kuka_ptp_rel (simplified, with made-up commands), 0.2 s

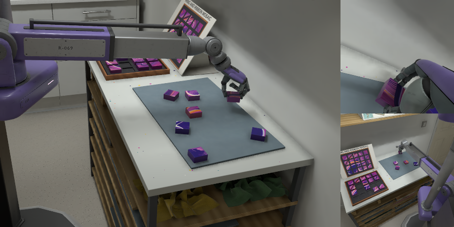R joints -31 86 246 -14 -51 23, 775 418 80, 0 0 -100, 97 24 0, 45, tips 16 16 122, 24 75 123, 7 75 123, -8 28 65, -17 31 57. Torso joints 695. Base. Camera 893 -1068 827, -21 84 -50, 96 27 5

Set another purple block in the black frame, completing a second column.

PTP_REL {A1 -2.08, A2 0.09, A3 -30.5, A4 5.65, A5 1.16, A6 -9.74}
GRIP(29.6)
